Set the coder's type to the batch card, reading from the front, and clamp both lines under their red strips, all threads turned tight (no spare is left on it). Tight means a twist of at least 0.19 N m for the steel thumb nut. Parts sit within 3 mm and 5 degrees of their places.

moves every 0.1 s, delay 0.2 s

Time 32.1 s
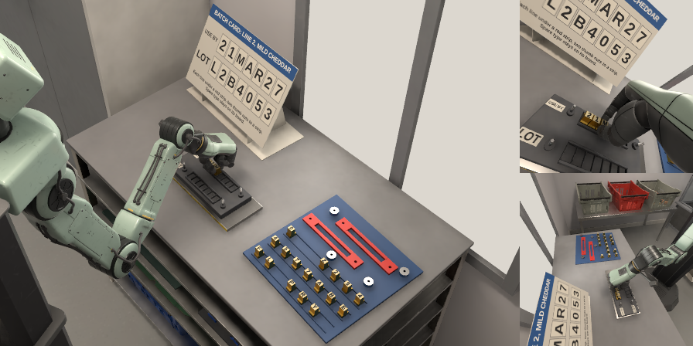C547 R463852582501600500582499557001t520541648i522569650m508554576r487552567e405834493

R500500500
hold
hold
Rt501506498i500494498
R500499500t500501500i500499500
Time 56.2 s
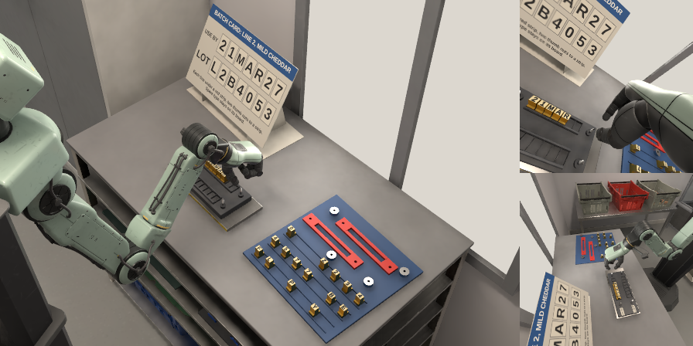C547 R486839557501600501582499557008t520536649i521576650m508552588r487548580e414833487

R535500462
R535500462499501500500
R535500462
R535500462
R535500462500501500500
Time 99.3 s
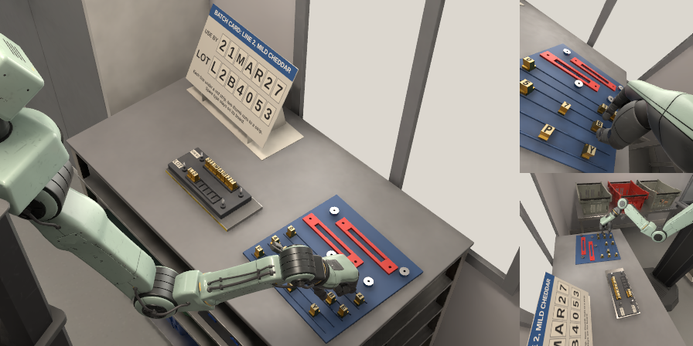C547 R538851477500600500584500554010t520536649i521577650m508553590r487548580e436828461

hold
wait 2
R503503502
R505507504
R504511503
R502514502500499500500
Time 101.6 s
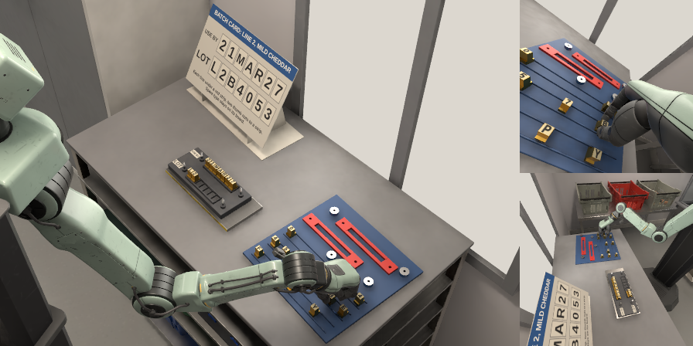C547 R540858478500600500584500555001t520540649i521569650m508552588r487548578e436828461

R500484501t501511497m500500496r500500497
R497471503m500500496r500500497
R492462508m500500496r500500497
R483461518501500501500m500500496r500501497
R474467527501500502500m500500496r500501497
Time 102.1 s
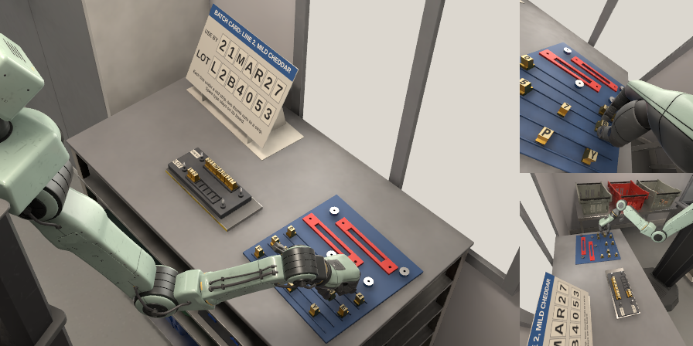C547 R538847480501600500584499555001t520540648i522568650m508552581r487548573e438827462

R467477534501499502500
R464486538502499502500m500501497r500501497
R462493540502499503500
R462497540502499503500
R461499540503499502500m500501499r500502499
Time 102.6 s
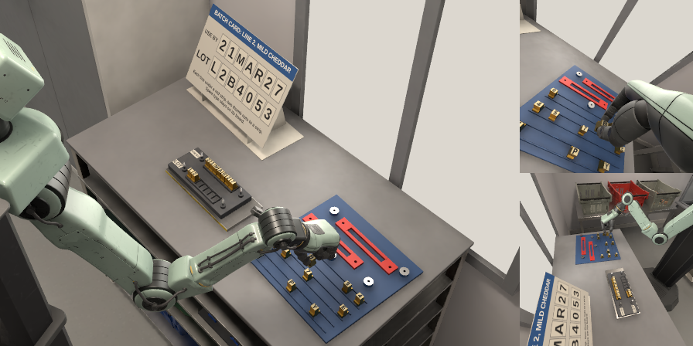C547 R521835498498600503583500556001t520540648i522568650m508553576r487550568e431830468

R461500540503499502500
R462500540502499502500
R462500540502499502500
R462500540502499503500
R462500539502499503500
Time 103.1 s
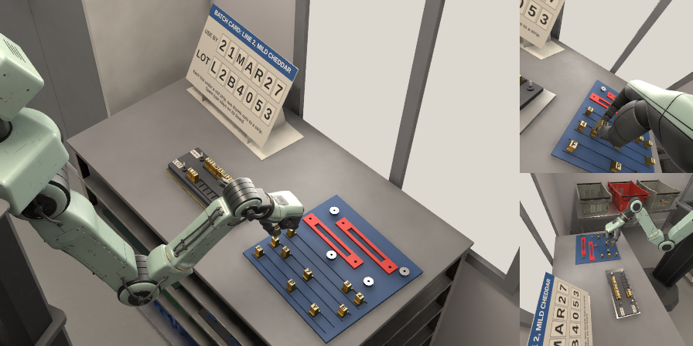C547 R500835521495600506582500557002t520540648i522568650m508554575r487552567e419834474

R462500539503499502500
R462500539503500502500
R462500539502499502500
R463500540502499502500
R463501540503499502500
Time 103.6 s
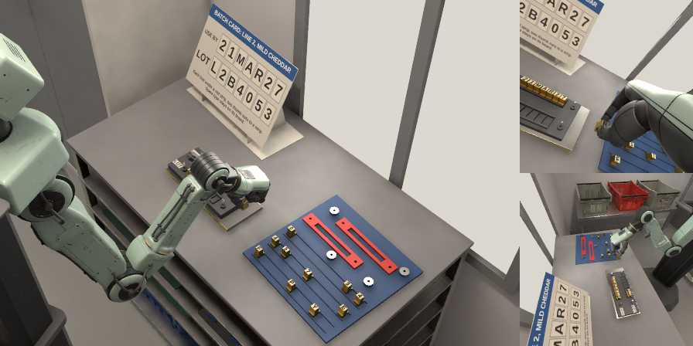C547 R481835541492599510582501557002t520540648i522568650m508554575r487552567e410836479

R462503539503499502500
R463505537502499502500
R467508534502499502500
R474511528
R480513521502500501500
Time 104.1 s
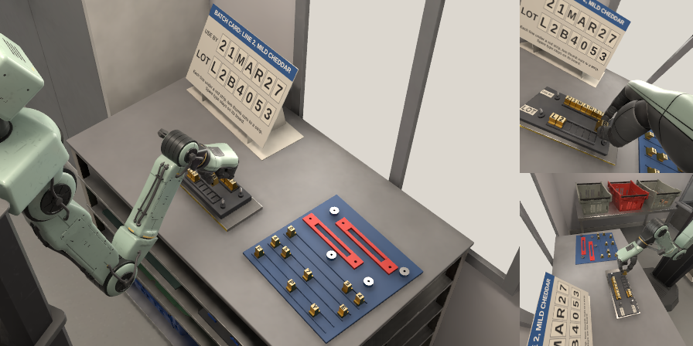C547 R458837564489599513581502559002t520540648i522568650m508554575r487552567e404836483

R488511512
R495509504
R499505501
R500502500
hold
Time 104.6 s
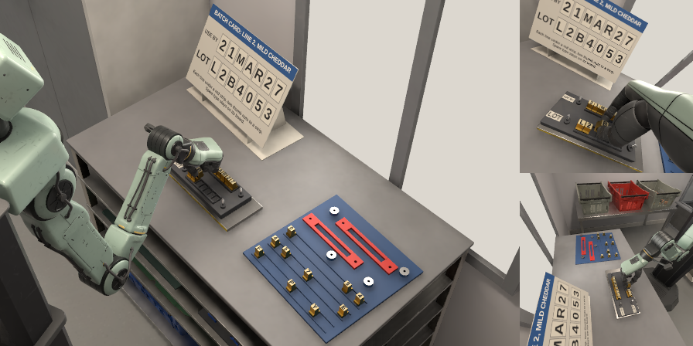C547 R453843571488598514581501559002t520540648i522568650m508554575r487552567e400837482

hold
hold
R500506501
R500513501
R499515501
R499512501
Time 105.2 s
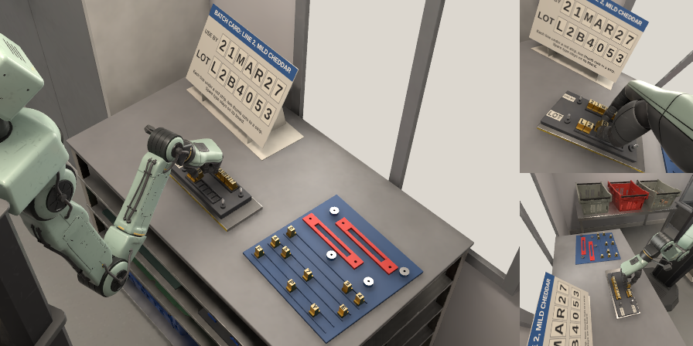C547 R453845571488598514581501559002t520540648i522568650m508554575r487552567e400837481

R499509501
R500506500
R501502499500500499500
R501501499498500498500
R499500501495500496500
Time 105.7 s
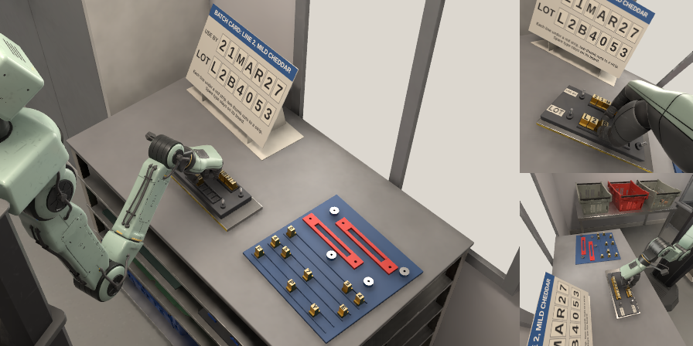C547 R452850571488598514581501559002t520540648i522568650m508554575r487552567e398838478

R498501503493500494500
R497502504492500492500
R496503504491500493500
R497501503494500496500
hold
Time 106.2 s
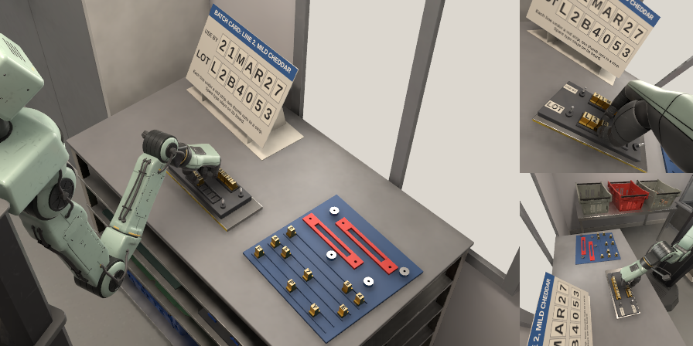C547 R452851572499600501581500559002t520540648i522568650m508554575r487552567e398837483

hold
hold
hold
Rt501506498i501495498
Rt501500500i500499500
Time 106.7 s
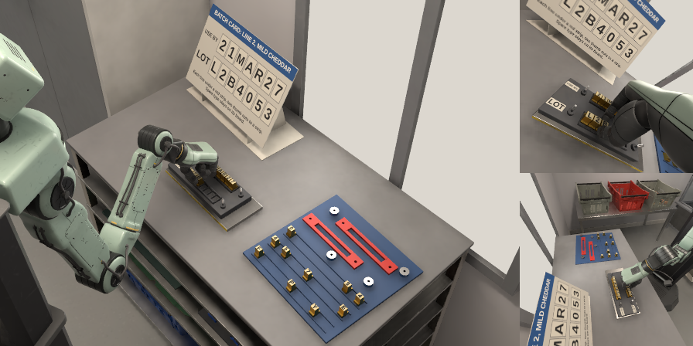C547 R452852572500600499581500559002t520540648i522568650m508554575r487552567e398837484

Rt500499500i500501500
hold
Rt500499500i500501500
Rt500499500
Rt500495500i499505500m500500501r500500501
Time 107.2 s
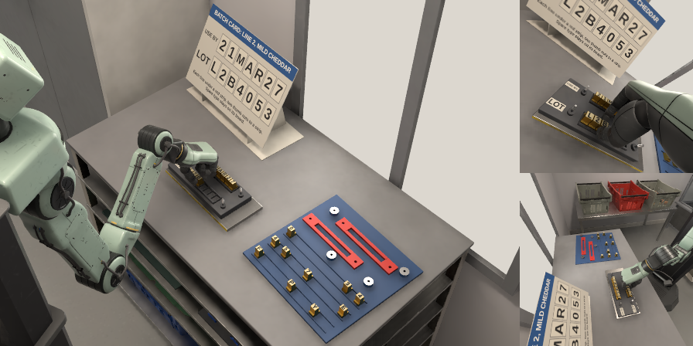C547 R452851572500600500581500559005t520538649i522571651m508554575r487552567e398837484

Rt500496500i499506500m500500502r500498505
Rt500498500m500498508r500499506
R500499500t500501500m500496508r500499506
R500494500m499499508r500499506
R501488499m499501505r500498505
R506482494m500502504r500499504
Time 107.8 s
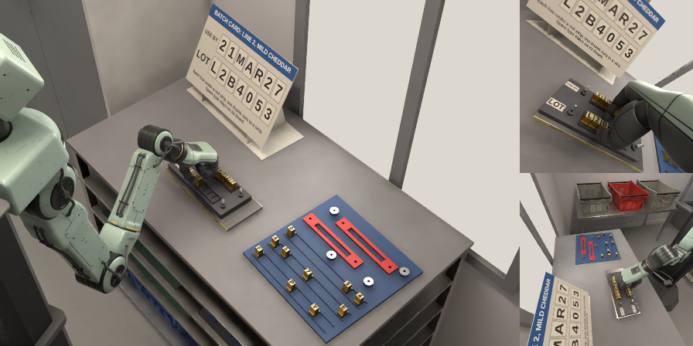C547 R452850572500600500581500559009t520536649i521577651m508552585r487549576e398837484

R513478488500501500500m500500503
R523481479m500500502
R531486471500501500500
R535491466
R536495465500501500500
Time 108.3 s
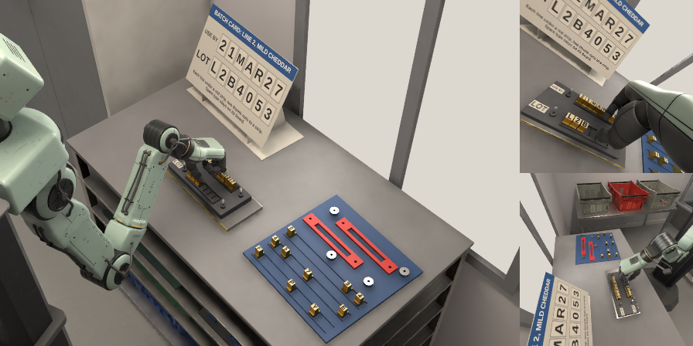C547 R461841563500600500582500557010t520536649i521577651m508552589r487549579e402836485

R537498465
R537499465499502500500
R537500465
R537502465
R536505465500502499500
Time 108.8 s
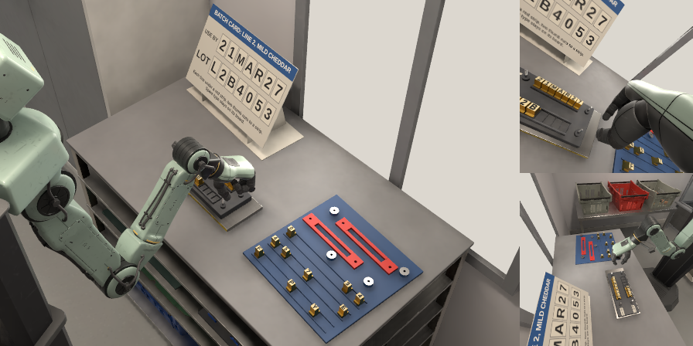C547 R481839544500600500583500556010t520536649i521577651m508552589r487549579e408836480

R535507466
R533510469
R529514472499501500500
R522518479
R514518487500501499500
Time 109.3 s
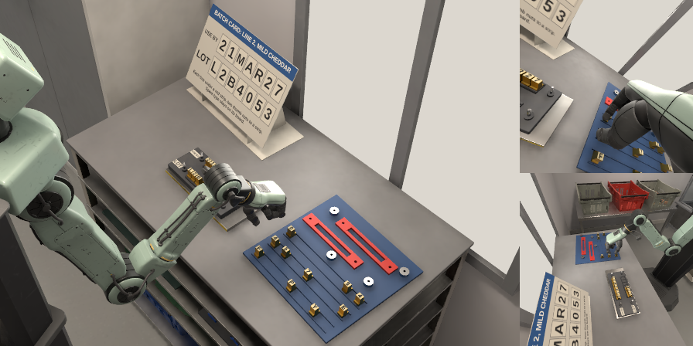C547 R500844525499600500584501554010t520536649i521577651m508552589r487549579e413836475

R506514494
R502510498
R500506500
hold
hold
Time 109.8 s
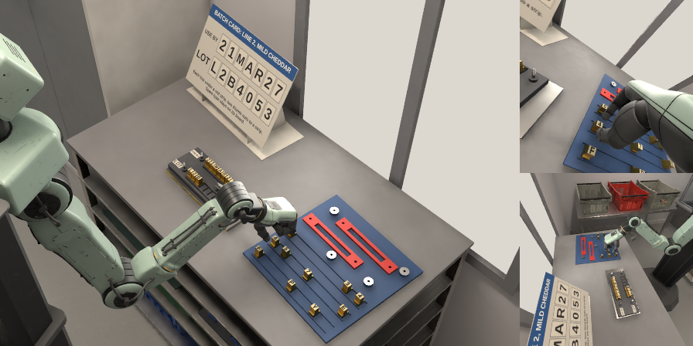C547 R504851522500600500584500554010t520536649i521577651m508552589r487549579e412836473

hold
hold
R502503501
R505507503500499500500
R505511503
R503513502500499500500
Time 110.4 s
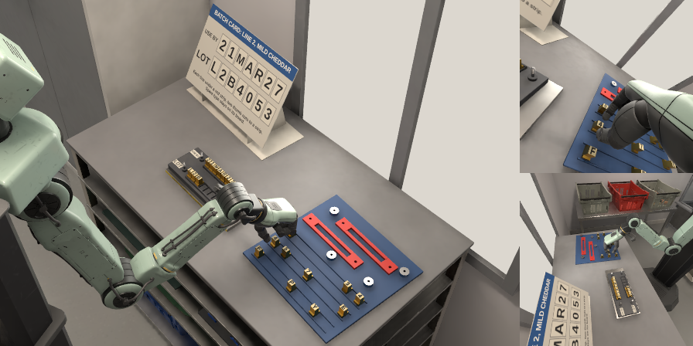C547 R505853522500600500584500554010t520536649i521577651m508552589r487549579e412836473

R501512501
R500508500
R500504500
hold
hold
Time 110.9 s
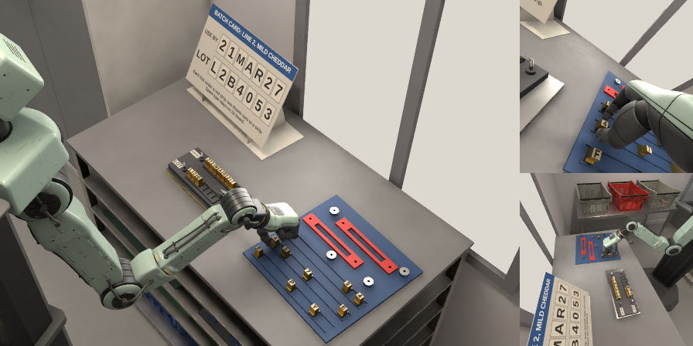C547 R505858523500600500584500555010t520536649i521577651m508552589r487549579e411837472

hold
Rt500503500i501495500
Rt500505500i501493500
Ri501493499
Rt500504500i501493499
Rt500501500i500498500
Rt500505498i500495498m500500499
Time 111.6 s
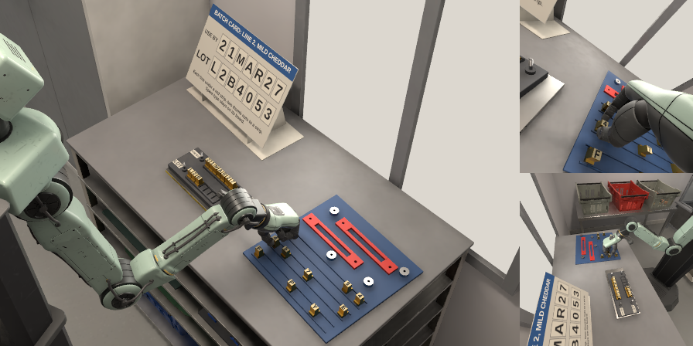C547 R506858523500600500584500555002t520540649i522570651m508553589r487549579e411837472

Rt501509497i501491497m500500496r500500497
Rt501512496i502488496
R500496500t501511497m500500496r500500496
R499489500m500500496r500500497
R498478502m500500496r500500497
R495467505m500500496r500500497
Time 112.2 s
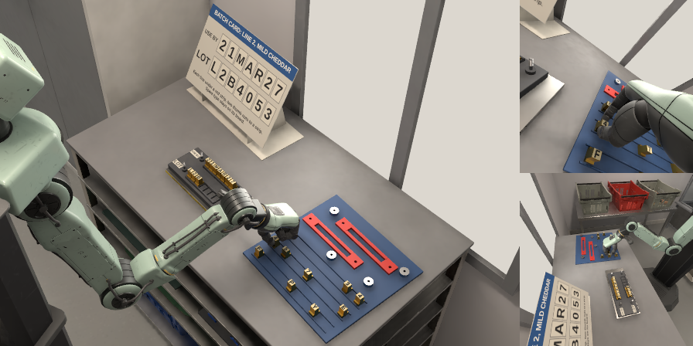C547 R505856523500600500584500555001t520541648i522569650m508553584r487549575e411836473

R487462511501500501500
R476466521502499502500m500500496r500501497
R466474529503499503500
R461483533503499504500m500501497r500501497
R459491535503498504500
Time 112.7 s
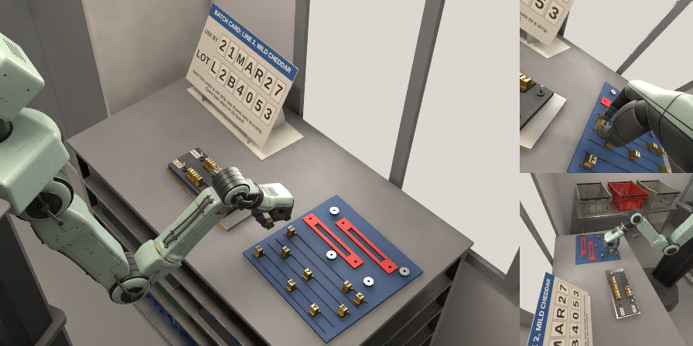C547 R496839532499600503583499555001t520541648i522568650m508553578r487550570e415835477

R459497536504498504500r500501498
R459500536504499504500
R459502536504499504500
R459503535504498503500
R461505533504498503500
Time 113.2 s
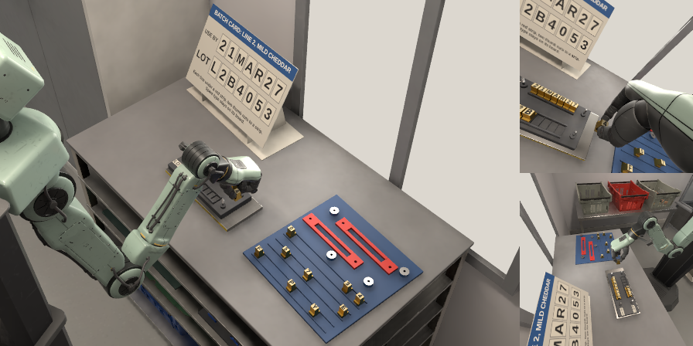C547 R475837550493599509582501557001t519541648i522568650m508554576r487551568e408836481

R466508529503499503500
R474511523503499503500
R482511515
R491510507
R497507503
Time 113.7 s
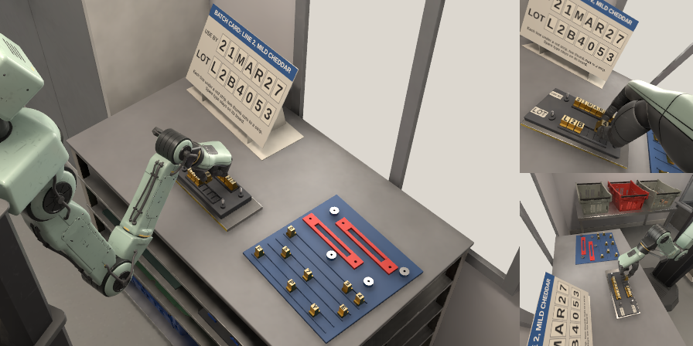C547 R457841566488598514581501559001t519541648i522568650m508554576r487551568e402837481

R499503501
hold
hold
hold
hold
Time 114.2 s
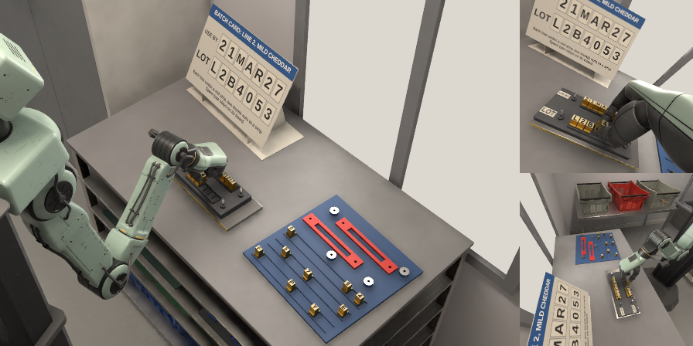C547 R455843567488598514581501559001t519541648i522568650m508554576r487551568e401837480

R500506500501501499500
R500513501502502498500
R499515501
R499513500
R500509500
R500506500
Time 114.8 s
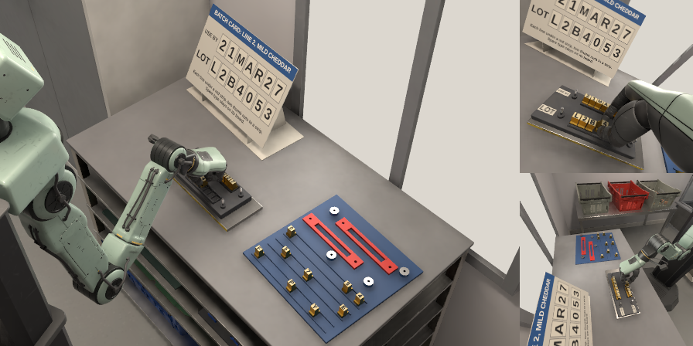C547 R455850568490598516582499558001t519541648i522568650m508554576r487551568e398838476

R501502500499500499500
R501501499498500498500
R499501501496500496500
R497501503493500494500
R497502504491500493500
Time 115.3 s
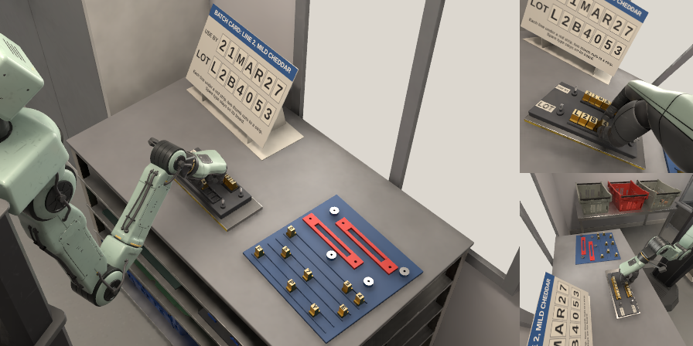C547 R455851568494599511582498558001t520541648i522568650m508554576r487551568e397838476

R496503504491500493500
R498501503495500495500
hold
hold
hold
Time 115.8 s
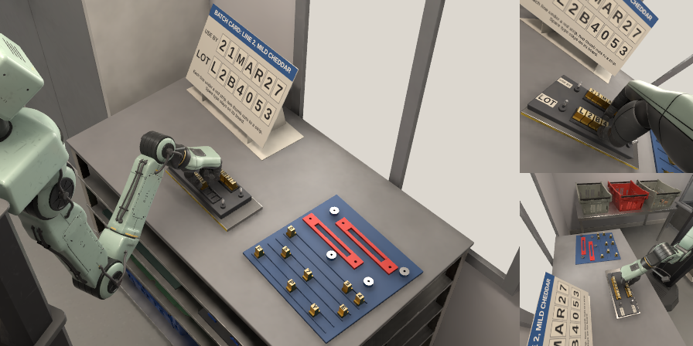C547 R455852569503600501582497558001t520541648i522568650m508554576r487551568e397838480

hold
Rt501506499i501495499
Rt500501500i500499500
R500499500t500499500i500501500
R500500500
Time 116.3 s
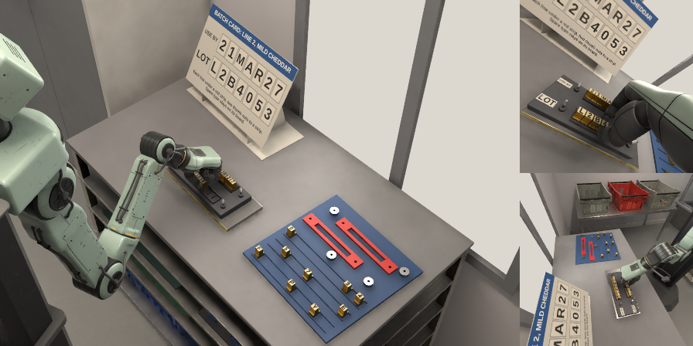C547 R455852569503600502582497558003t520540649i522569651m508554576r487551568e397838480

Rt500499499i500501499
Rt500499500
Rt500496500i499504500
hold
R500499500t500498500i499505500m500500502r500499503
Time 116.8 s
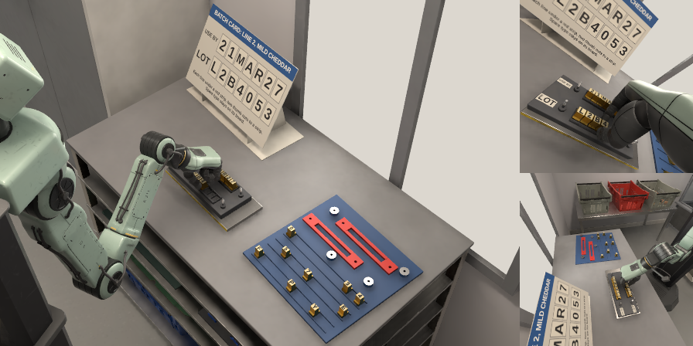C547 R455852569502600502582497558006t519537648i522571650m508554576r487551568e397838480

R500494500t500501500m500501505r500499506
R501488499m500499508r500497508
R506482496t500501500m500499504r500499507
R514479491m500498506r500499505
R526481484m500498505r500500503
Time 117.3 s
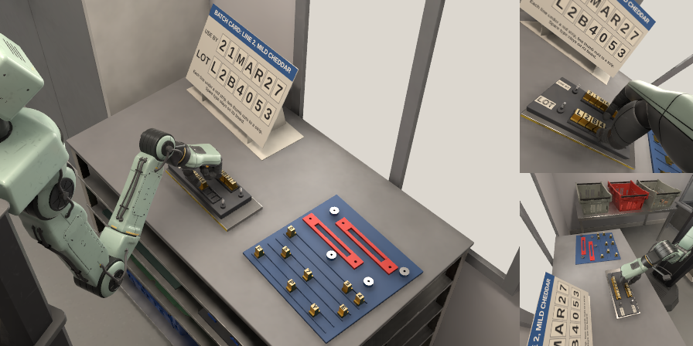C547 R456847568503600502582497558009t519536648i521577650m508553583r487548576e399837482

R535485478499501501500m500499504r500500502
R541490475m500501502
R542494474m500501502
R542498473499501500500
R542499473
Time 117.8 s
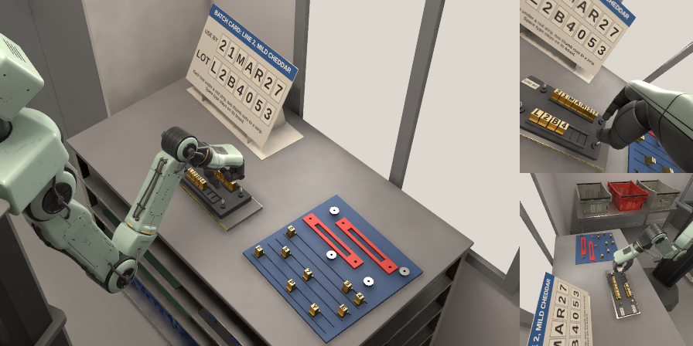C547 R477840554501600501582498557009t519536648i521577650m508552589r487548579e407836483

R542500474500501500500
R543502474500502500500
R543504473
R541507474499501500500
R538510476
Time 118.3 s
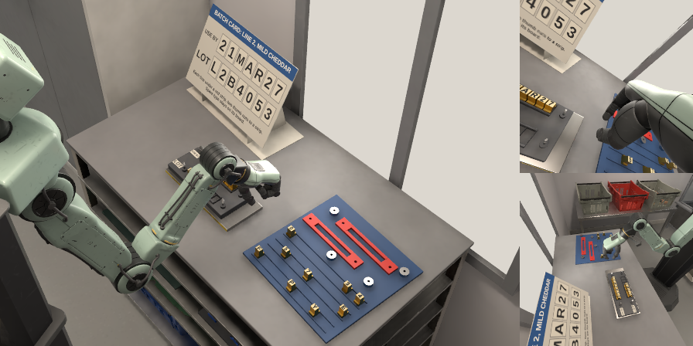C547 R500841539500600501583500555009t519536648i521577650m508552589r487548579e417834482

R533514479
R524517485500501499500
R515519490
R507515495
R502510498
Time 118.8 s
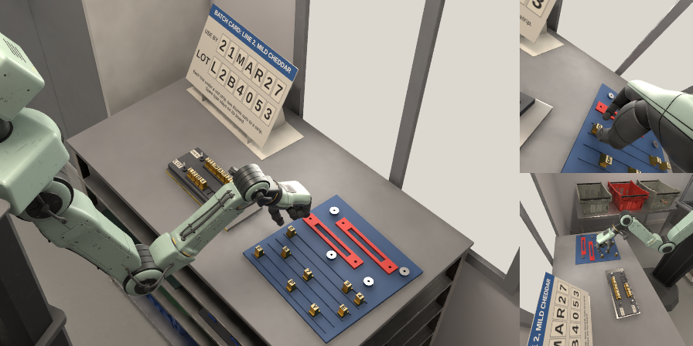C547 R514849530500600500584500555009t519536648i521577650m508552589r487548579e423832479

R500505500
hold
hold
hold
hold
R502503502
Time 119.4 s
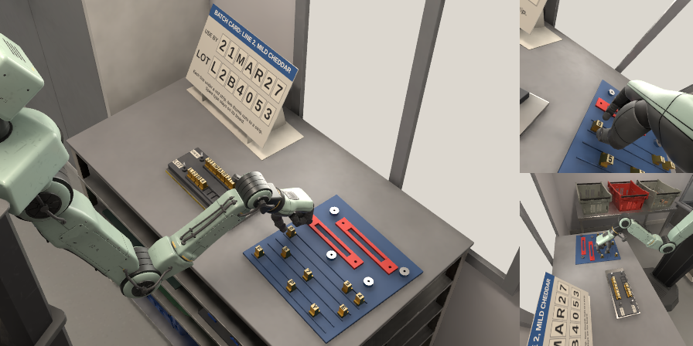C547 R515851530500600500584500554009t519536648i521577650m508552589r487548579e422833478

R504507504
R504511504
R503514502
R501512501
R500508500
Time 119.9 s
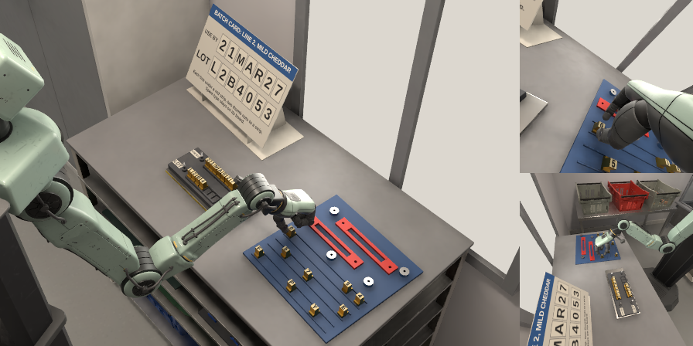C547 R516856531500600500584500555009t519536648i521577650m508552589r487548579e422833478

R500504500
hold
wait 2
Rt500503500i500497500
Rt500504500i500496500
Rt500504500i500496500
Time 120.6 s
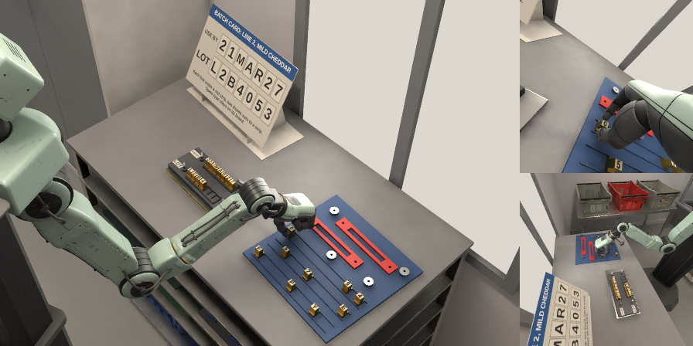C547 R516858531500600500584500554008t519537648i521576650m508552589r487548579e421833478

Rt500504500i501496500
Rt500499500i501496500
Ri500496500
Rt500503499i500498499
Rt501509498i501495498m500500498r500500498
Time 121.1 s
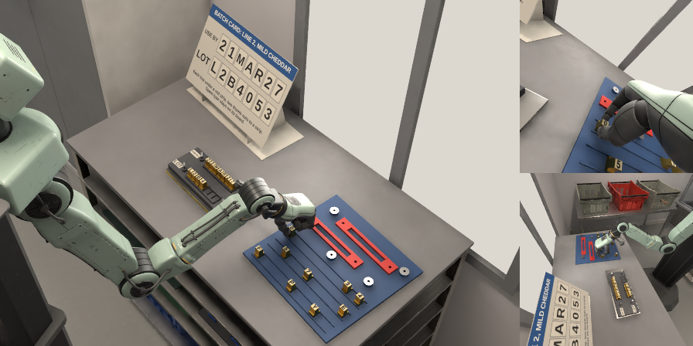C547 R516858531500600500584500554003t519539649i522570650m508552590r487548579e421833478

Rt501513497i501491497m500499496r500500496
Ri502490497
R500496500i502489496m500500496r500500497
R500489500m500500496r500500497
R498478501m500500496r500500497
